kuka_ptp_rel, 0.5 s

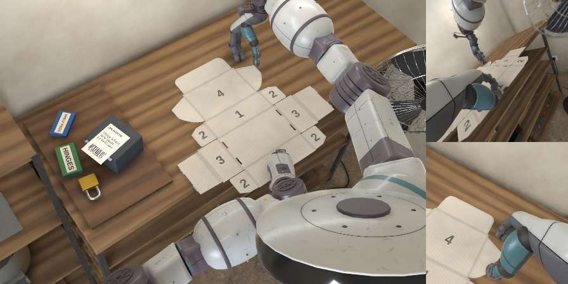R joints 69 46 -40 46 64 -85 -1, 749 -595 909, -51 19 -84, 84 -8 -53, 74, tips 22 11 153, 30 106 154, 6 106 154. L joints 57 0 -94 107 -2 -82 68, 388 -363 858, 18 -11 -98, -79 57 -21, 0, tips 44 -96 117, 40 -136 150, 7 -50 80. Torso joints 539. Base. Camera 26 310 2158, 37 -40 -84, -68 -74 5

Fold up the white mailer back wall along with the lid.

R: PTP_REL {A1 -0.11, A2 -0.05, A3 -0.01, A4 -0.13, A5 0.01, A6 0.14, A7 -0.09}
L: PTP_REL {A1 -0.29, A2 0.23, A3 -1.07, A4 -1.31, A5 -0.73, A6 1.48, A7 1.03}
